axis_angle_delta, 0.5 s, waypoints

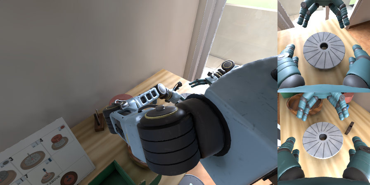R 448 -246 113, 1 78 -62, 100 -1 0, 112, tips 19 -77 124, 19 77 124, -19 77 124, -19 -76 125. L 446 -136 108, 0 -83 -56, -100 0 0, 112, tips 19 77 124, 19 -77 124, -19 -77 124, -19 77 124. Base. Camera -36 327 737, 69 -25 -68, -37 -93 -3

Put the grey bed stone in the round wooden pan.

right position: -0.1 0.0 -0.5; rotation: -0.37 -0.14 0.92 0.9; thumb: 0.0 0.0 0.0; index: 0.0 0.1 0.0; middle: 0.0 0.1 0.0; ring: 0.0 -0.1 -0.1
left position: 0.0 0.0 0.0; thumb: 0.0 0.1 0.1; index: 0.0 0.0 0.0; middle: 0.0 0.0 0.0; ring: 0.0 0.0 0.0
